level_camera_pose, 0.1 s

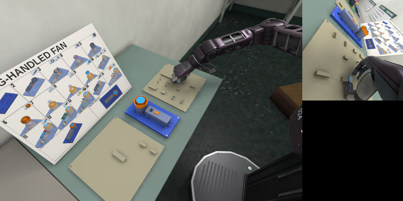R 120 560 545, -17 96 22, -90 -5 -44, 12, tips 15 22 90, 14 57 92, 6 37 62, -9 34 55, -18 32 50. Base. Camera 561, -2 79 61, 100 2 0
R530640386483596522410495456012t500500500i500500500m500500500r500500500l500500500 B500500500

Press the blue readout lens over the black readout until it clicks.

hold
